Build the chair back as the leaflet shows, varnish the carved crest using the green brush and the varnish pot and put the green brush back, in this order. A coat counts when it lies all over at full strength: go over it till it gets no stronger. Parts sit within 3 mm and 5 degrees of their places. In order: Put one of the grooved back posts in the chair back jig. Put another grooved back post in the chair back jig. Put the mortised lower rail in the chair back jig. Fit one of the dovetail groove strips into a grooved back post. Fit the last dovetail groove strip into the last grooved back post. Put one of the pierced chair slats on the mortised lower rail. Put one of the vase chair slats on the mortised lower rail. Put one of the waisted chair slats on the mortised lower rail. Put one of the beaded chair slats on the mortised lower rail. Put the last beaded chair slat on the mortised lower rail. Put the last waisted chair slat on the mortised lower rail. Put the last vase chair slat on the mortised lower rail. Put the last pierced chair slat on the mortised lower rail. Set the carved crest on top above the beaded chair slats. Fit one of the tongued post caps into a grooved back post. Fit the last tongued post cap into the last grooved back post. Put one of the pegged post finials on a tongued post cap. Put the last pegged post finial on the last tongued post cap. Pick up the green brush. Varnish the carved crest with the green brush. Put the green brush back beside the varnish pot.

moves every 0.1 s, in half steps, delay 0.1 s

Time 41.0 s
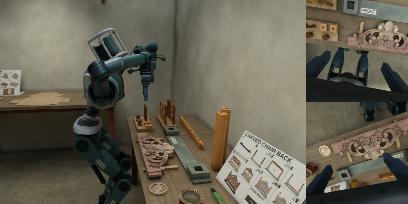C516 R493579562501600500491500600110e443537507 L501568640500600499509499400110e477526710

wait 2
R501500497500504500500
R502500495502510499500
R505498490502516499500
R508498486501520497500
R508500482503528497500
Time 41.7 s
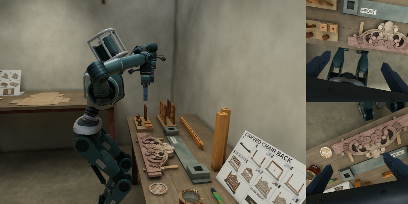C516 R494579560501600501500499600110e442537507 L501568640500600499509499400110e477526710

R509500479504534499500e486510492
R509500475506540498500e483508494
R511500472506544498500e482512492
R513502467506550498500e485520489
R514504464508554499500e485522489
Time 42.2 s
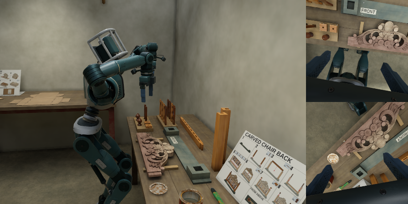C516 R496579554504600505535494593110e438541504 L501569640500600499509499400110e477526710

R513506463509558501500
R513508461509564501500
R514510460511568502500
R516514459512570504500e487530488
R516518457513572506500
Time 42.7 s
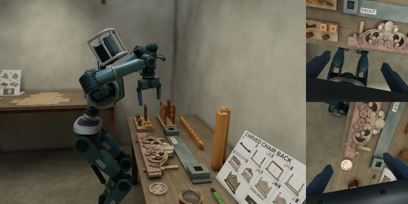C516 R500581543508599512582487556110e435549501 L501569640500600499509499400110e477526710

R514520460513574506500e492534490
R515524462514576509500e496536491
R518530463513578512500e501536491
R518532465514578514500e505540492
R518534469512578515500e508540493
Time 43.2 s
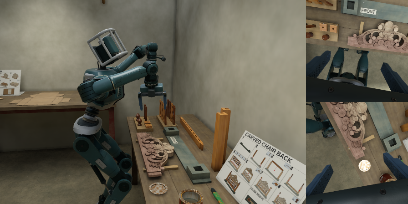C516 R505588533510598518599492487110e433558498 L501569640500600499509499400110e477526710

R520538473513578516500e513536495
R522540479512576519500e517536495
R525538482510576520500e522536496
R526540484509576522500e525532497
R525540488507576523500e527526498
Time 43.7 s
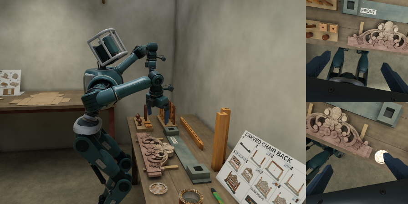C516 R511598526508597523564512425110e437568497 L501568640500600499509499400110e477526710

R527538492502574523500e531526503
R528536494500572522500e534522504
R530534495498572522500e534516504 Le500500500
R529532497495570521500e534512506
R533526496493576520500e542508507
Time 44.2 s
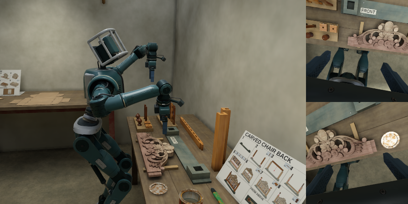C516 R518608524503598522501521402110e445575497 L501569640500600499509499400110e477526710

R531524497490570519500e536500510 Le500500500
R528520494489566515500e535498508
R528514494485564512500e534494510 Le500502500
R525512492484562513500e532488511 Le500500500
R525506488482560509500e528484512
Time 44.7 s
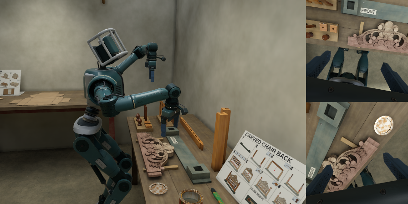C516 R526614523498599511439507421110e455575500 L501568640500600499509499400110e477526710

R523502487481558505500e526486511
R522498485482556503500e523484510
R519496484481554501500e521482511
R519492482480550499500e519480510
R516490481482546498500e514478509
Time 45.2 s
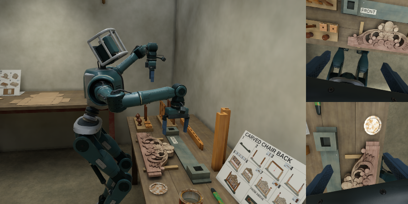C516 R532614519496600495407494464110e462570503 L501569640500600499509499400110e477526710

R514488480483542496500e516480509
R512486480483538496500e509484507
R511486483485534495500e509482507
R509488484485532495500e509484507
R509488484487528494500e504486505
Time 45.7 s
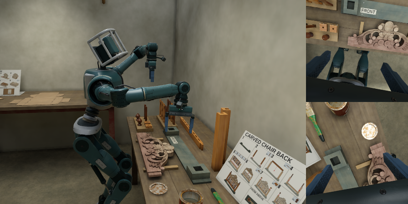C516 R536610514495598482400495501110e466565505 L501569640500600499509499400110e477527710

R507488484490522495500e504486505
R505490490492516497500
R503492492495512498500
R502496495497508499500
R501498497497504499500
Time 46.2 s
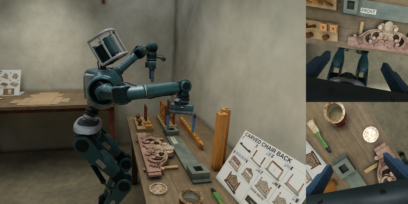C516 R537607511495597475402499519110e468562506 L501569640500600499509499400110e477527710

hold
hold
hold
R511492500500500500470
R527480502
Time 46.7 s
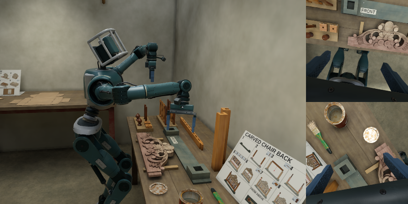C516 R538607511495597475402500520110e468562506 L501569640500600499509499400110e477527710

R553462505
R576448507
R585442508
R582442507
R562454506
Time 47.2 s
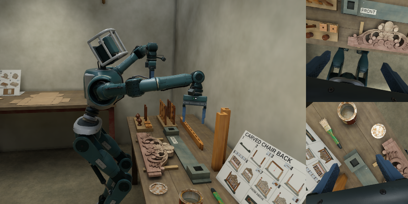C516 R555595512494597475402499520080e482556518 L501569640500600499509499400110e477526710

R538472504499498498500
R519486499
hold
hold
hold
R500500500
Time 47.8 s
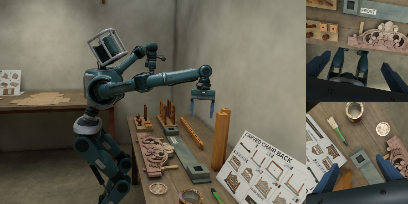C516 R562590513495597475402500519080e492553530 L501569640500600499509499400110e477527710

B499496507
B498489518
B498482530
B497476541
B497471549
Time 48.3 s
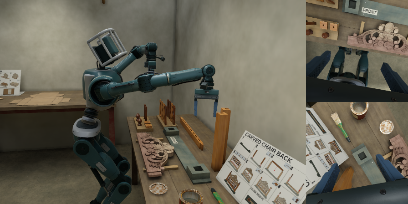C516 R569590517497597475401500513080e496553530 L500568640500600499516499401110e473527709

B496468554
B496467555
B496468554
B497470550
B497475542
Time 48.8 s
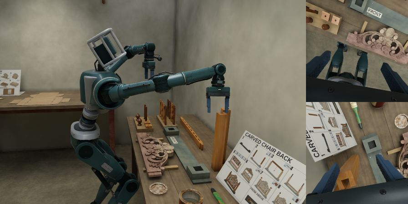C516 R589590533502597474400500493080e515553531 L497568640500600499535499406110e456527702

B498481533
B498488521
hold
hold
hold
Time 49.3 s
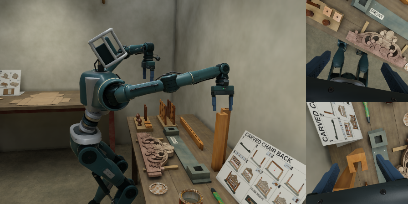C516 R596590541504597475401500484080e524553533 L495568639500600499543499410110e448527697

hold
hold
R502498499
R502496499
R502498499
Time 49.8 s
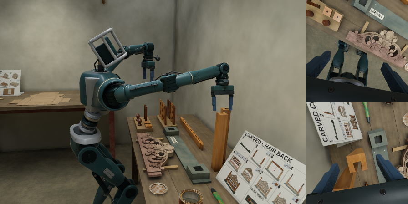C516 R596589541504597475401500484080e524553533 L495568640500600499543499410110e448527697

R502502499
hold
hold
hold
R500516500
R500534500
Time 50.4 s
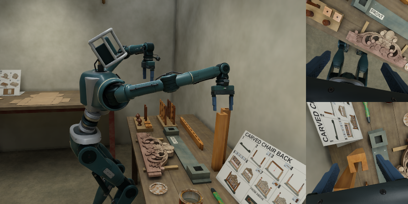C516 R597590541504597475401500484080e524553534 L495569640500600499543499410110e448527697

R499550498500502500500
R500558500
R500552500
R501540502
R500520500
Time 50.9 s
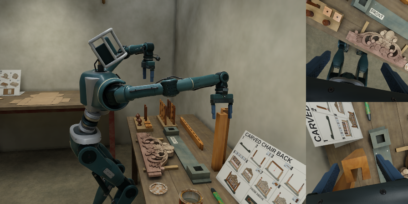C516 R597602541504597475401500485080e524559530 L495569640500600499543499410110e448527697

R500506500
hold
R500500500500500500460
R500500500500500500460
R500500500500500500460
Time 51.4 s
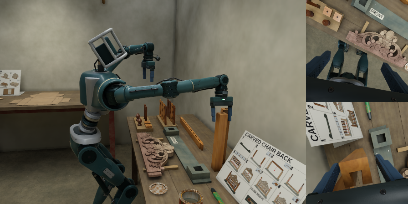C516 R597605541504597475401500485074e525560529 L495569640500600499543499410110e448527697

R500500500500500500460
R500500500500500500460
R500500500500500500460
R500500500500500500460
R500500500500500500490
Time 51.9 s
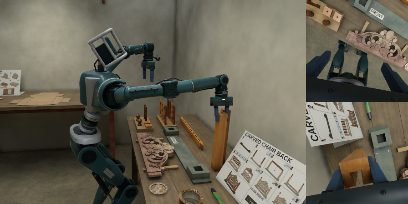C516 R597605541504597475401500485044e525560529 L495569640500600499543499410110e448527697

R500500500500500500490
R500500500500500500490
R500498500
R500488500
R499472498
R489454494
R473440487
R450434470500498500500
R430438459
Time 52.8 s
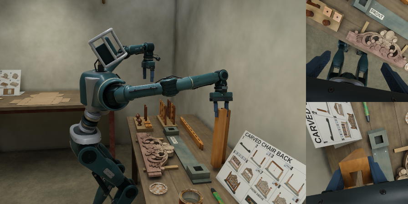C516 R594596540504597474401500485044e523556527 L495569640500600499543499410110e448527697

R414456450502498499500
R407474448
R415494454501498502500
R430506463
R456514476
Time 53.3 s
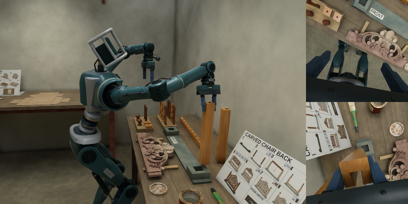C516 R573587527505597475402501483044e509558503 L495568640500600499543499410110e448527697

R479518489
R492512497
hold
hold
R500504500
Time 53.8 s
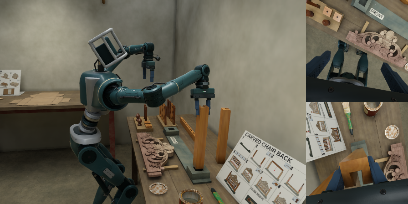C516 R566590523505597475402500483044e505561498 L495569640500600499543499410110e448527697

R502512499
R502518499
R500520500
R498528501
R498536501
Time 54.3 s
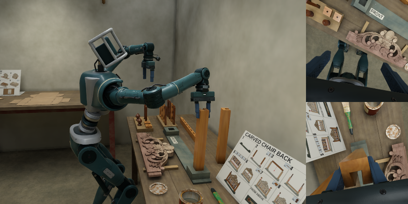C516 R567595523505597475402500483044e504563497 L495569640500600499543499410110e448527697

R500534500
R500526500
R498512501
R498502501
hold
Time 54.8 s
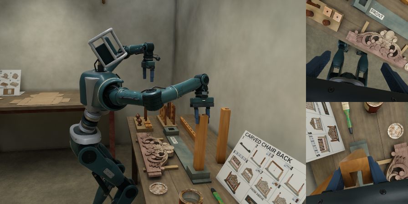C516 R567602523505597475402501483044e503565496 L495568640500600499543499410110e448526697

hold
R500502500500500500518
hold
hold
hold
hold
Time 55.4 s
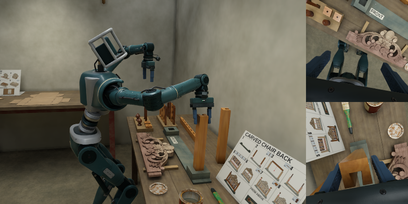C516 R567602523505597475402501483062e503565496 L495569640500600499543499410110e448527697

hold
R500494500
R500480500e501486504
R500458500
R500434500
R501432502500498500518
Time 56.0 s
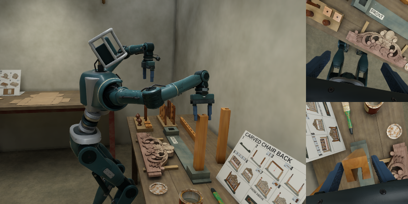C516 R567596523505597475402501483062e504563496 L495569640500600499543499410110e448527697

R503444503500496500500
R515464511500486500500
R532478526500468500500
R546488542498452501500e521474531
R559496552498444501500
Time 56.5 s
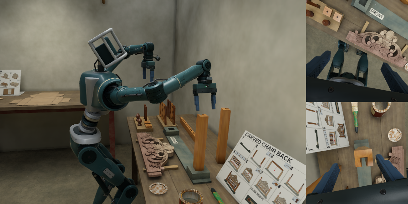C516 R571584527509597476406501466080e507558501 L495568640500600499543499410110e448527697

R566498560500440500500
R572504564502438499500
R576506569502438499500
R577508571499438498500
R573508570499438498500
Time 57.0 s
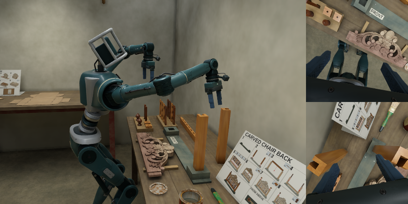C516 R590584544520597485439500421080e516553515 L495568640500600499543499410110e448527697

R569508566501440497500
R564510561502440499500
R556514555500440500500
R542518542499452498500
R527520526501472497500
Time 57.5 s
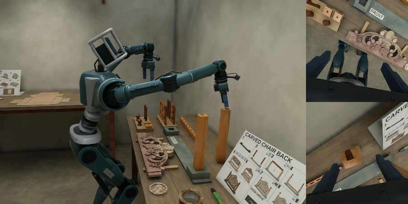C516 R607587561525597498490500400080e524553535 L495569640500600499543499410110e448527697

R514516509501488497500
R506508504500496500500
R500500500500498500500
hold
R500500500
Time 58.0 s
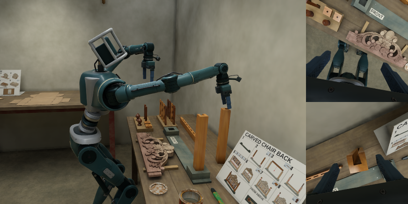C516 R609590563526597500500500400080e526555539 L495569640500600499543499410110e448527697

R502508499
R501522502
R500540500
R500554500
R501556502
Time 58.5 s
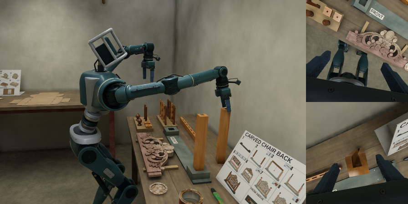C516 R609596563526597500500500400080e526557537 L495569640500600499543499410110e448527697

R501546502
R501530502502500499500
hold
hold
hold
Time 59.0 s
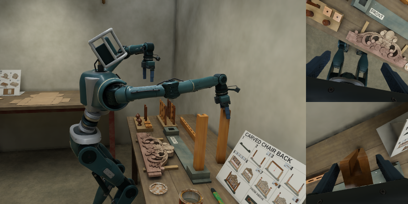C516 R609605564526596501500501400080e526562534 L495569640500600499543499410110e448527697

R500500500500500500460
R500500500500500500460
R500500500500500500460
R500500500500500500460
R500500500500500500460
R500500500500500500460
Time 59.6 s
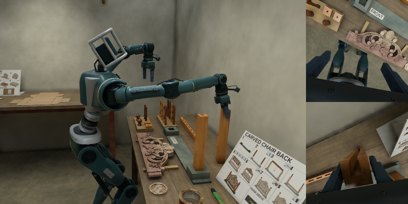C516 R609604564526596501500501400049e526561534 L495569640500600499543499410110e448527697

R500500500500500500490
R500500500500500500490
R500500500500500500490
hold
R500492500
R500480500
R501458502
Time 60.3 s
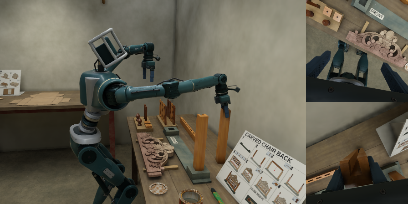C516 R609604564526597501500501400044e526561534 L495569640500600499543499410110e448527697

R501438502
R498434501
R498448501
R500468500
hold
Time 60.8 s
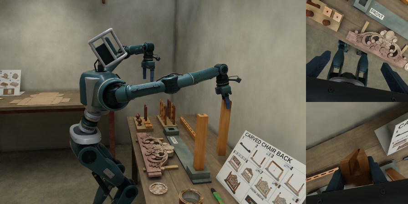C516 R609590564526597501500501400044e526556539 L495569640500600499543499410110e448527697

hold
hold
B500502501
B501507506
B501513514
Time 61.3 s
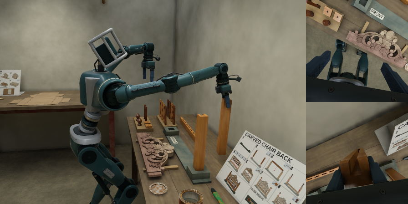C516 R609590565526596501500501400044e526555540 L495569640500600499543499410110e448527697

B502520521
B502526527
B502530531
B502532534
B502534536
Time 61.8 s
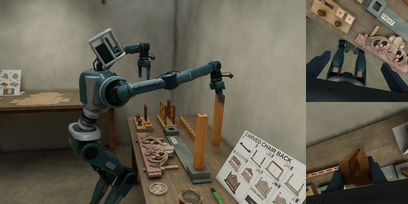C516 R607590595526596503510501400044e526555560 L486569659500600499552499414110e436527710

B502533535
B502532534
B502529530
B502525526
B502519521
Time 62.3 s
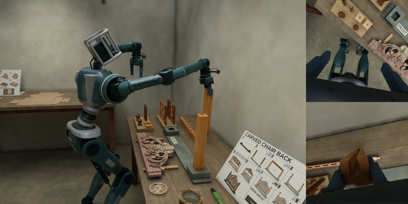C516 R599590635526596507522501402044e524555590 L471569684501600499562499422110e414527728

B501513514
B500506507
B503505502
B509510500
B516519499
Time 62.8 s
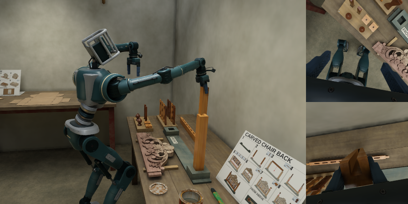C516 R596590647525596508525501403044e522555602 L466568691501600499565499424110e406527734

B520524500
B519524501
B514517501
B507509500
hold
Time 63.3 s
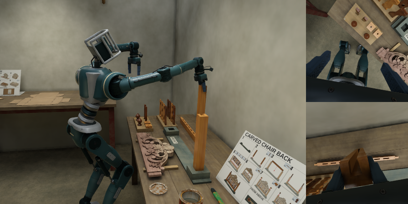C516 R596590662525596507526501403044e522555616 L466569706501600499565499424110e406527748

hold
hold
hold
hold
hold
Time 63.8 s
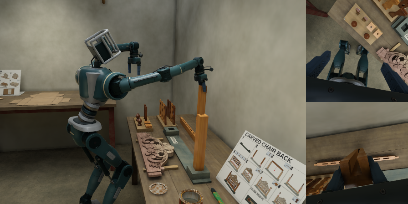C516 R596590661525596507525501403044e522555616 L466569705500600499565499424110e406527749

R485494500500502500500
R468490502500506500500
R449484501500522500500
R432482503500540500500
R428484502500552500500
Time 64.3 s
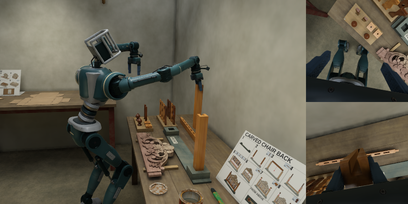C516 R588588661526596504514501401044e521554610 L466569705500600499565499424110e406527749

R429490500501558502500
R429494500501562502500
R427496501500564500500
R428496502500562500500
R430498502501562502500
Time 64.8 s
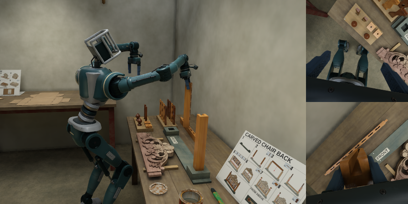C516 R568586661525596490459501409044e520552603 L466569705500600499565499424110e406527749

R432498501501562502500e493478505
R434500502499562503500e487462505
R436500501498562501500e486460508
R441500502500562500500e485464506
R446502500500562500500e490474506
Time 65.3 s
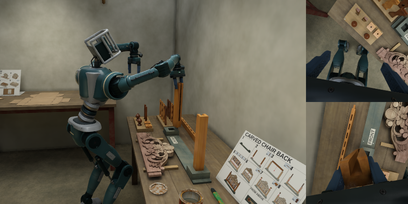C516 R551587662515597479416501446044e518545603 L466569705500600499565499424110e406526749

R451506502500558500500e494486507
R465512503500542500500
R481514501500524500500
R491510499
R497502499501504502500
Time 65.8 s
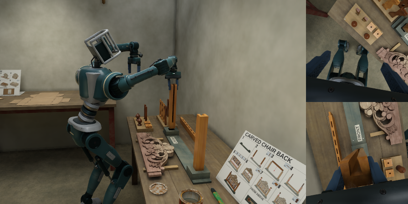C516 R541590662505597475402501481044e517542604 L466569705500600499565499424110e406527749

hold
R500496500500500500500
R500498500
R500504500
R501512502
